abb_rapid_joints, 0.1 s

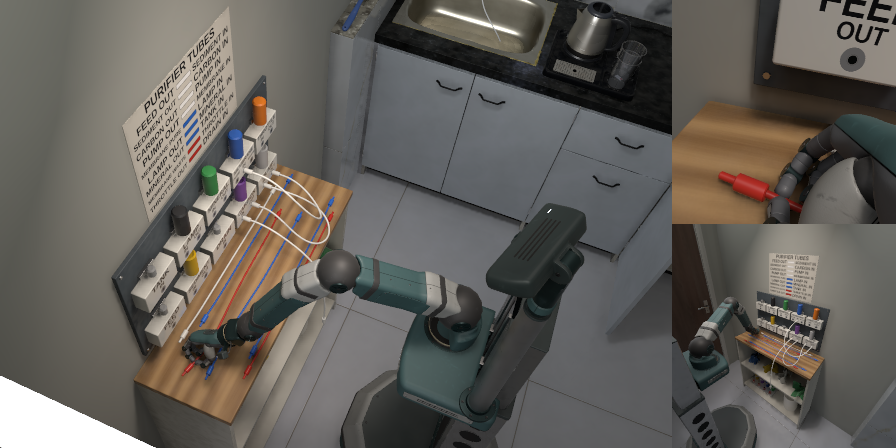R joints -22 59 91 -16 45, 681 285 796, 11 50 -86, 98 -22 0, 0, tips 19 37 106, 20 53 108, 6 43 72. Torso joints 625. Base. Camera 115 889 2517, 18 -57 -80, -92 -38 6
MoveAbsJ [-21.8,58.6,91.0,-16.5,45.0], vmax, fine, tool0;
g_MoveTo 0.0;
Set_thumb [19.1,37.3,106.4];
Set_index [20.3,53.0,107.8];
Set_middle [6.1,43.3,71.8];
Set_torso [624.9];
Set_base [0.0,0.0,0.0];

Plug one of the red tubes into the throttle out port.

MoveAbsJ [-21.8,57.5,91.4,-15.7,45.0], vmax, fine, tool0;
g_MoveTo 0.5;
Set_thumb [19.4,50.8,98.9];
Set_index [21.7,40.0,100.4];
Set_middle [6.1,43.3,68.8];
Set_base [0.2,0.0,0.0];
